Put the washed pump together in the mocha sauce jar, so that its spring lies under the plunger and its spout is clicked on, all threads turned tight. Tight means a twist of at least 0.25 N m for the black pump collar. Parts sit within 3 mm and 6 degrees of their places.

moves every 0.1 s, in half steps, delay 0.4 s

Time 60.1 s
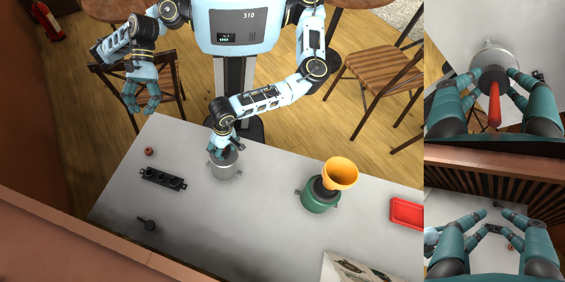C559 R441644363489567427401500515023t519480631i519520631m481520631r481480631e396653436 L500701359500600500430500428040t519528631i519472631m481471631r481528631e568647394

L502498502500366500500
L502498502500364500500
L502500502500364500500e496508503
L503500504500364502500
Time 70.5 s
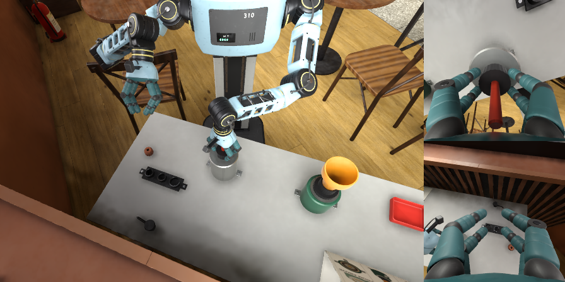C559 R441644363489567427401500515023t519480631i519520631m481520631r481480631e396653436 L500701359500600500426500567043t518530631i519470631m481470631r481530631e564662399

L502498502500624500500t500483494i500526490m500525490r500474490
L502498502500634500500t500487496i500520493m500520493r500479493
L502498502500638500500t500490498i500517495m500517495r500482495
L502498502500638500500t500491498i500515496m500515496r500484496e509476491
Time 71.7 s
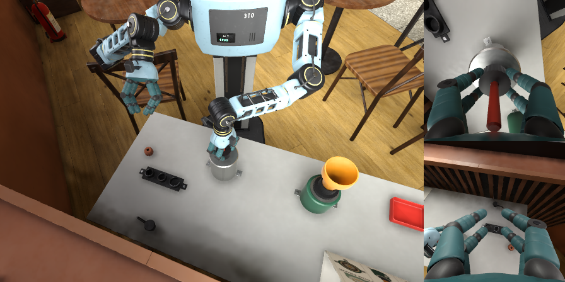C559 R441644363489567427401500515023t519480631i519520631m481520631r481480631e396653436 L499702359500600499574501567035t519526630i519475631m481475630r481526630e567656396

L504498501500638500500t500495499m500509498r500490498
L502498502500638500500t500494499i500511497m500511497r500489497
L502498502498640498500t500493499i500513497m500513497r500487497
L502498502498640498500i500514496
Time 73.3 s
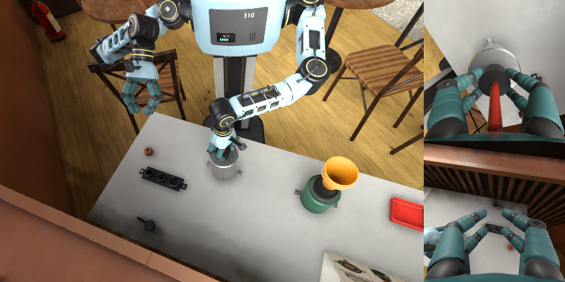C559 R441644363489567427401500515023t519480631i519520631m481520631r481480631e396653436 L500702359500600500429500429035t519526630i519475630m481475631r481526630e569648394

L502498502498498500500t500497499i500506499m500505499r500494499
L502498502500494500500t500500499i500501500m500500501r500499500
L502498502500486500500t500502500i500498500m500498500r500502500
L502498502500476500500t500504500i500496500m500496500r500504500
L502498502500450500500t500506501i500493500m500493500r500507500
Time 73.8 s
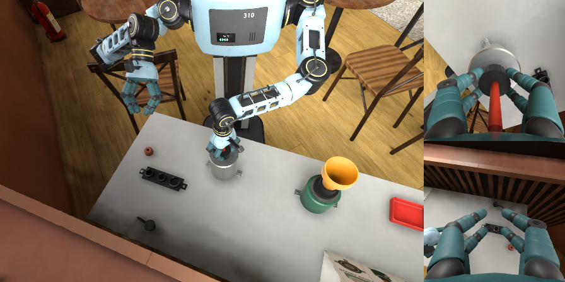C559 R441644363489567427401500515023t519480631i519520631m481520631r481480631e396653436 L500702359500600500423500436035t519526630i519475630m481475630r481526630e568647394

L502498502500414500500t500506501i500492500m500493500r500507500e498498500
L502500502500384500500i500495500m500495500r500504500
L502500502500368500500m500498500
L503498504500362502500
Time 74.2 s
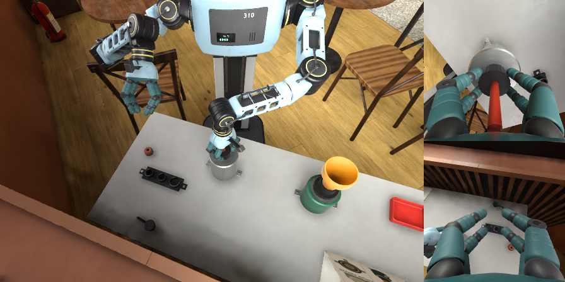C559 R441644363489567427401500515023t519480631i519520631m481520631r481480631e396653436 L500702359500600500428500431039t519528630i519472631m481472631r481528631e568648394

L503498504500362500500
L503500504500360500500
L502500502500360500500
L500500502500360500500e494508503
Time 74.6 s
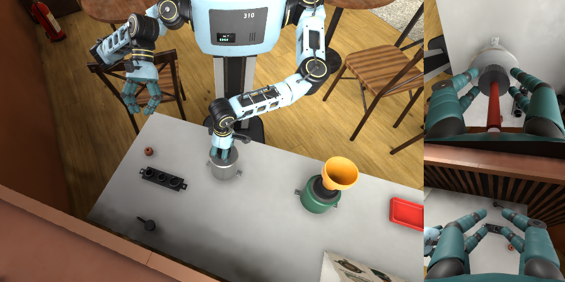C559 R441644363489567427401500515023t519480631i519520631m481520631r481480631e396653436 L500702359500600500466500406051t519534631i519466631m481466631r481534631e568648394

L502498502500360500500
L502498502500362500500
L502498502500362502500
L502498502500360502500
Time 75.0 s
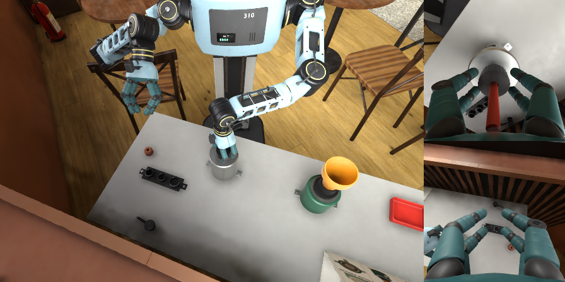C559 R441644363489567427401500515023t519480631i519520631m481520631r481480631e396653436 L500702359500600500552500414052t519534631i519466631m481466631r481534631e568650394

L503500504500360500500
L503500504500360500500e497512505
L503500504500360500500
L502498502500360500500
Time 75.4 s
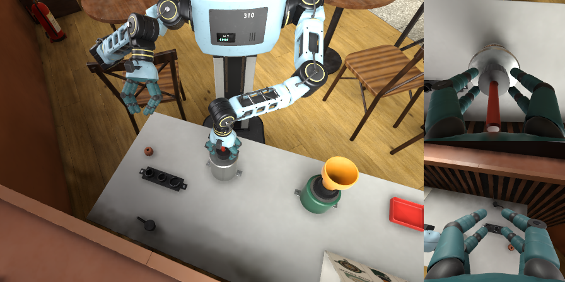C559 R441644363489567427401500515023t519480631i519520631m481520631r481480631e396653436 L500702359500600500597500476052t519534631i519466631m481466631r481534631e568652395

L502498502500360500500
L502498502498360500500
L502500502498362500500
L502500502498362502500
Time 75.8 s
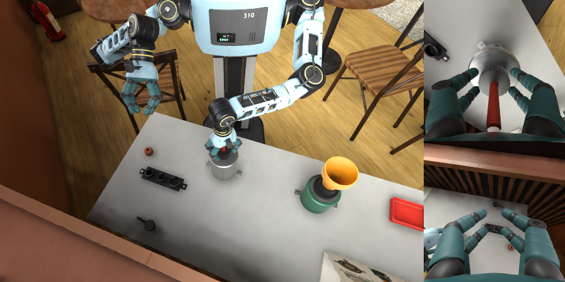C559 R441644363489567427401500515023t519480631i519520631m481520631r481480631e396653436 L500702359500600500585500553052t519534631i519466631m481466631r481534631e567655396

L502500502500360502500e493516507
L503498504500360502500
L503498504500360500500
L502498502500384500500
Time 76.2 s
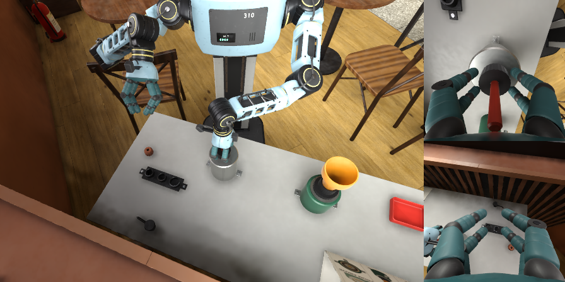C559 R441644363489567427401500515023t519480631i519520631m481520631r481480631e396653436 L500702359500600500521500598052t519534631i519466631m481466631r481534631e566658397

L503500504500426500500
hold
hold
hold
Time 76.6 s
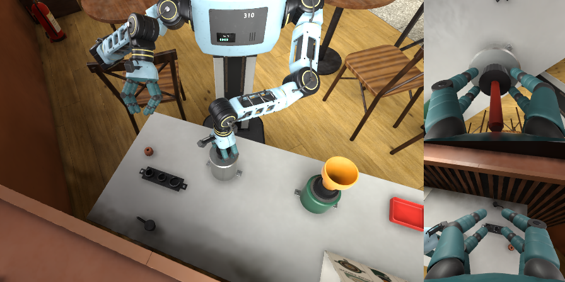C559 R441644363489567427401500515023t519480631i519520631m481520631r481480631e396653436 L500702359499600500445500584052t519534631i519466631m481466631r481534631e565661398

hold
L502498502500502500500t500494500i500506500m500506500r500494500
L502498502500506500500t500497500i500504500m500504500r500496500
Lt500487497i500520496m500520496r500480496
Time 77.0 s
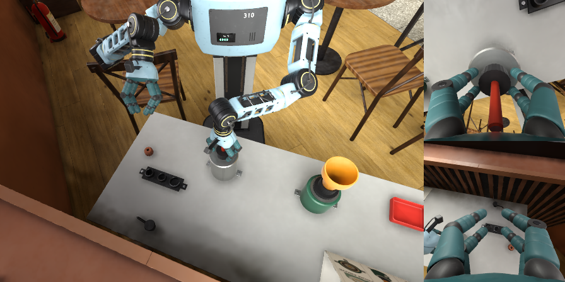C559 R441644363489567427401500515023t519480631i519520631m481520631r481480631e396653436 L500702359500600500422500562052t519534631i519466631m481466631r481534631e564663399

L500500502500508500500t500495500i500505500m500505500r500495500
L502500502500516500500t500498500i500500501m500504500r500501500
L502498502500530500500t499490498i500515496m500515496r500484496
L502500502498562500500t499478492i500534486m500533486r500466486
L502500502498596500500t499469486i500545475m500543475r500455475
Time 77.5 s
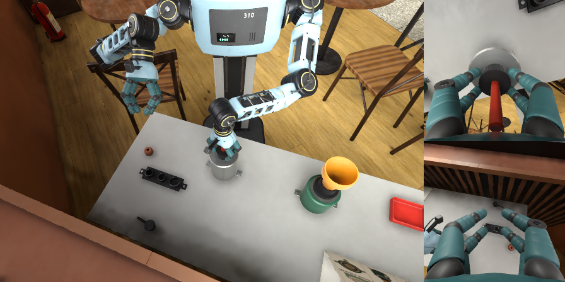C559 R441644363489567427401500515023t519480631i519520631m481520631r481480631e396653436 L500702359500600500423500563040t519529631i519472630m481472631r481528630e564662399

L502500502498620500500t500472488i500541478m500541478r500459478e508478489
L502498502500630500500t499474490i500539480m500538480r500462480
L502498502500632500500t499476491i500537481m500537481r500463482
L502498502500632500500t499477491i500536482m500535482r500465483
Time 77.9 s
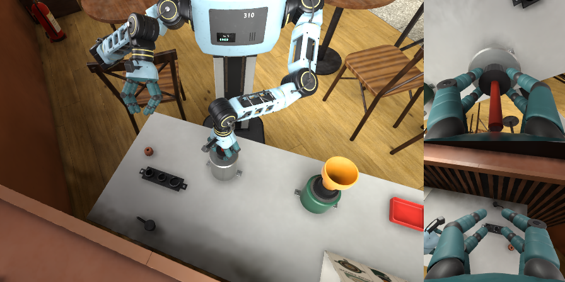C559 R441644363489567427401500515023t519480631i519520631m481520631r481480631e396653436 L500702359500600500434500575035t519526630i519475630m481475630r481525630e564662399

L502498502500632500500t499478492i500535483m500534483r500466484
L502498502500632500500t499479492i500535484m500534484
L502498502500632500500i500534484
L502498502500634500500m500533484e505478493
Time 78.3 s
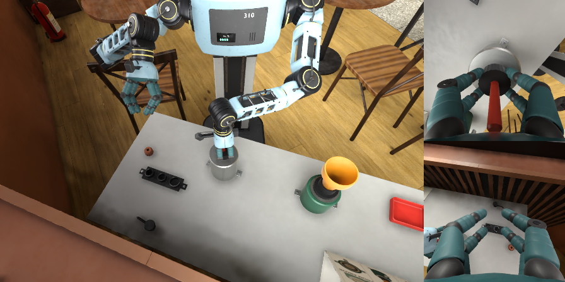C559 R441644363489567427401500515023t519480631i519520631m481520631r481480631e396653436 L500702359500600500497500600033t520525630i519475630m481476630r481524630e566659397

L503498504500634500500t499479493r500467485
L503498504500634500500
L503498504500632498500
L503498504500632498500
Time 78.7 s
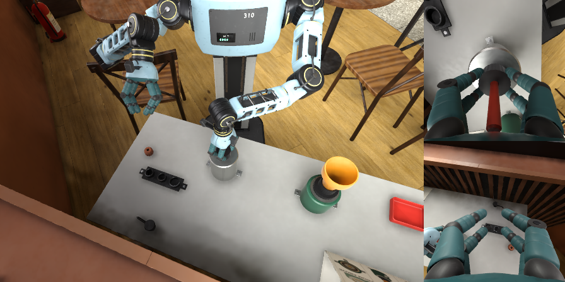C559 R441644363489567427401500515023t519480631i519520631m481520631r481480631e396653436 L500702359500600500566500575033t520525630i519475630m481476630r481524630e567656396

L503498504500632498500
L503498504500632500500
L505498503500634500500
L504498501500634500500t498480493i501533485m501532485e501482496
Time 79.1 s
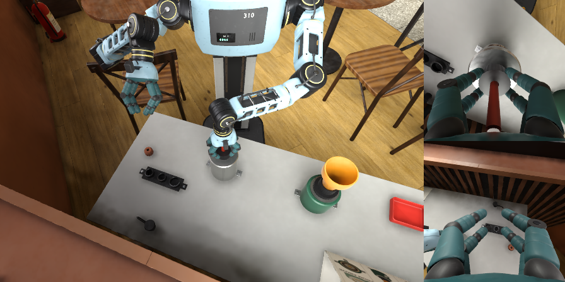C559 R441644363489567427401500515023t519480631i519520631m481520631r481480631e396653436 L499702359500600500598501518033t520525630i519475630m481476630r481524630e568653395

L504498501498634500500
L504498501498628500500
L504498501498604500500
L504498501500578498500
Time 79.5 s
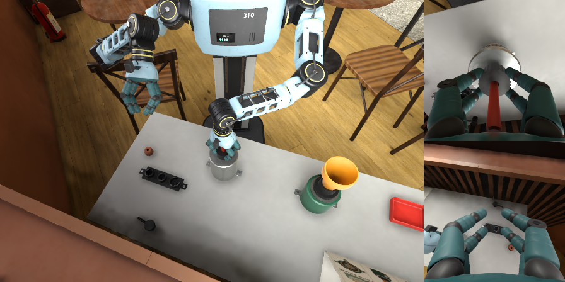C559 R441644363489567427401500515023t519480631i519520631m481520631r481480631e396653436 L499703359500600500584500446033t520525630i519475630m481476630r481524630e568652395

L504498501500556498500i501534484m501533485r501467485
L504498501498546498500
L504498501498544500500
L504498501498544500500
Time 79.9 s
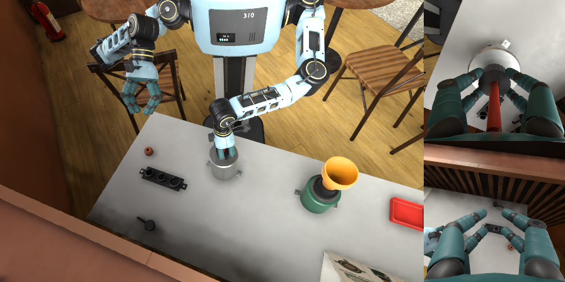C559 R441644363489567427401500515023t519480631i519520631m481520631r481480631e396653436 L499703359499600500519500402033t519525630i519475630m481476630r481524630e569649394

L504498501500544500500
L504498501500542500500
L504498501500542500500
L504498501498544500500
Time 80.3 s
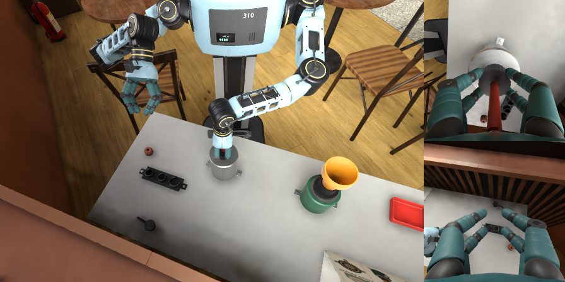C559 R441644363489567427401500515023t519480631i519520631m481520631r481480631e396653436 L499703359500600500491500400033t519525630i519475630m481476630r481524630e568649394

L504498501498544500500
L504498501498546500500
L504498501498546500500e500492498
L502498502500500500500
